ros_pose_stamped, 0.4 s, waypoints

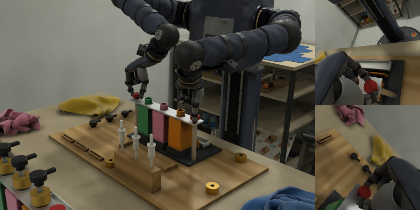R 524 -60 957, 0 0 -100, 5 -100 0, 10, tips 17 29 124, 15 64 126, 7 45 63, -10 43 56, -22 42 51. L 568 188 955, 0 -1 -100, 87 49 0, 10, tips 17 -30 124, 15 -65 125, 7 -45 62, -10 -43 56, -22 -42 51. Base. Camera 1445 732 1371, -74 -57 -35, -61 79 0
right_pose: {position: {x: 0.5240, y: -0.0596, z: 0.9573}, orientation: {x: 1.000, y: 0.023, z: -0.001, w: 0.002}}
right_gripper: {position: 0.0099}
right_thumb: {thumb_x: 0.0170, thumb_y: 0.0293, thumb_z: 0.1243}
right_index: {index_x: 0.0150, index_y: 0.0637, index_z: 0.1256}
right_middle: {middle_x: 0.0066, middle_y: 0.0447, middle_z: 0.0626}
right_ring: {ring_x: -0.0099, ring_y: 0.0431, ring_z: 0.0556}
right_little: {little_x: -0.0219, little_y: 0.0418, little_z: 0.0505}
left_pose: {position: {x: 0.5679, y: 0.1883, z: 0.9551}, orientation: {x: 0.504, y: 0.864, z: -0.004, w: 0.003}}
left_gripper: {position: 0.0096}
left_thumb: {thumb_x: 0.0168, thumb_y: -0.0302, thumb_z: 0.1239}
left_index: {index_x: 0.0150, index_y: -0.0648, index_z: 0.1249}
left_middle: {middle_x: 0.0066, middle_y: -0.0447, middle_z: 0.0623}
left_ring: {ring_x: -0.0100, ring_y: -0.0427, ring_z: 0.0561}
left_little: {little_x: -0.0219, little_y: -0.0418, little_z: 0.0508}
base: {forward: 0.0000, left: 0.0000, turn_left: 0.000}

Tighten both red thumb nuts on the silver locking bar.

right_pose: {position: {x: 0.5228, y: -0.0581, z: 0.9573}, orientation: {x: 0.991, y: 0.134, z: 0.003, w: 0.000}}
right_gripper: {position: 0.0150}
right_thumb: {thumb_x: 0.0176, thumb_y: 0.0253, thumb_z: 0.1243}
right_index: {index_x: 0.0150, index_y: 0.0673, index_z: 0.1259}
right_middle: {middle_x: 0.0066, middle_y: 0.0448, middle_z: 0.0626}
right_ring: {ring_x: -0.0101, ring_y: 0.0433, ring_z: 0.0555}
right_little: {little_x: -0.0212, little_y: 0.0409, little_z: 0.0511}
left_pose: {position: {x: 0.5664, y: 0.1885, z: 0.9570}, orientation: {x: 0.408, y: 0.913, z: 0.000, w: 0.000}}
left_gripper: {position: 0.0149}
left_thumb: {thumb_x: 0.0173, thumb_y: -0.0259, thumb_z: 0.1242}
left_index: {index_x: 0.0152, index_y: -0.0693, index_z: 0.1250}
left_middle: {middle_x: 0.0066, middle_y: -0.0447, middle_z: 0.0635}
left_ring: {ring_x: -0.0102, ring_y: -0.0422, ring_z: 0.0559}
left_little: {little_x: -0.0215, little_y: -0.0418, little_z: 0.0507}
base: {forward: 0.0000, left: 0.0000, turn_left: -0.001}
